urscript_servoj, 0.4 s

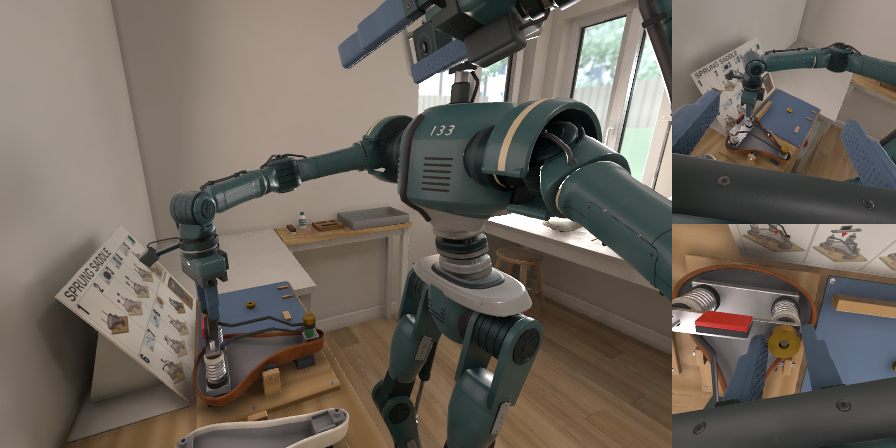R joints 80 12 -86 60 81 -86 -153, 566 -63 147, -1 1 -100, 35 -94 -1, 32. L joints 47 59 14 118 -58 87 -10, 348 245 549, 37 -87 -32, -92 -38 -2, 110. Torso joints 483. Base. Camera 538 553 480, -36 -89 -28, -92 38 -2
servoj([1.3893, 0.2102, -1.5056, 1.0460, 1.4161, -1.5023, -2.6665]) # right
rq_move(181) # right
servoj([0.8207, 1.0259, 0.2440, 2.0551, -1.0138, 1.5170, -0.1695]) # left
rq_move(0) # left
set_torso([0.483])
set_base([0.000, 0.000, 0.0000])

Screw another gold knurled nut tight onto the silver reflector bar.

servoj([1.3887, 0.2127, -1.5055, 1.0475, 1.4195, -1.4988, -2.3099]) # right
rq_move(221) # right
servoj([0.8189, 1.0254, 0.2456, 2.0558, -1.0139, 1.5172, -0.1697]) # left
